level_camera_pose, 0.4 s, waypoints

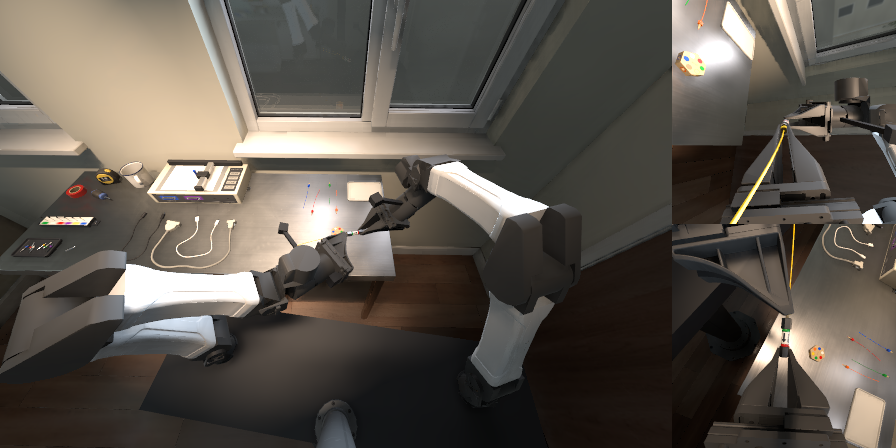R 74 508 341, -58 81 -11, -33 -11 94, 12. L 15 498 317, 72 28 63, 29 -95 9, 8. Camera 716, 0 81 58, 100 0 0
R518627335442581489467489594012 L504625329572528563529405509008

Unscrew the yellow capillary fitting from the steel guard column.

R518627334434574514477462590002 L504624328569551551492435576000
